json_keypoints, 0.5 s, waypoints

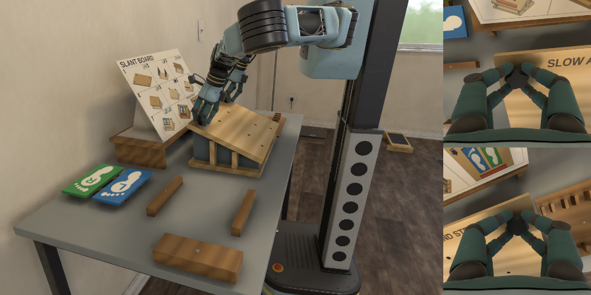R 397 -124 179, 33 -6 -94, -49 -86 -12, 11, tips 19 -14 129, 19 14 130, -19 13 130, -19 -14 130. L 449 162 176, 33 -6 -94, -26 -96 -3, 10, tips 19 13 129, 19 -13 129, -19 -13 130, -19 14 129. Base. Camera 248 1072 499, 13 -90 -42, -99 -15 0
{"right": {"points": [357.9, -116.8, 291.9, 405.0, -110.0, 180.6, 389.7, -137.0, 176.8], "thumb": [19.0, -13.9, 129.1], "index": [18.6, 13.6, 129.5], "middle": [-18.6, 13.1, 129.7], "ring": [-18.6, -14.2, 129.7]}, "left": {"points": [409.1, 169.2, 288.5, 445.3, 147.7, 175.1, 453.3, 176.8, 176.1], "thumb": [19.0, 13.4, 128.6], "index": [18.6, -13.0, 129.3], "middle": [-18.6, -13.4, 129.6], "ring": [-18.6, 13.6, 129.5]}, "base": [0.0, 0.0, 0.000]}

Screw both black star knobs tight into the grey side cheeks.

{"right": {"points": [356.8, -117.0, 291.5, 406.6, -125.4, 182.2, 388.1, -121.6, 175.3], "thumb": [18.1, 2.6, 121.3], "index": [18.6, -12.8, 114.7], "middle": [-18.6, -12.6, 115.4], "ring": [-18.6, 13.5, 113.8]}, "left": {"points": [408.5, 169.2, 290.3, 439.9, 161.3, 174.3, 458.7, 163.2, 181.0], "thumb": [18.1, -0.9, 121.9], "index": [18.6, 12.2, 114.5], "middle": [-18.6, 12.3, 114.7], "ring": [-18.6, -12.6, 114.8]}, "base": [0.1, 0.2, 0.000]}
